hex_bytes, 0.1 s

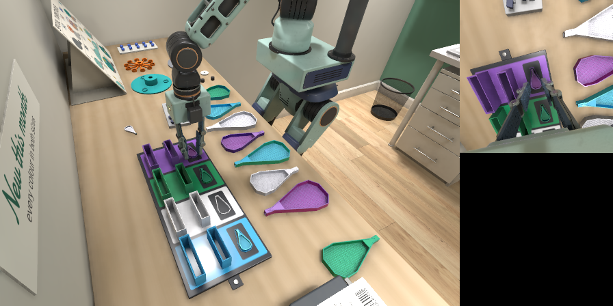R -91 511 558, 0 100 1, 88 0 47, 32. Base. Camera 543, 2 68 73, 100 -3 0

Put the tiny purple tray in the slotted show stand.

8008017A2800800800C43800800800
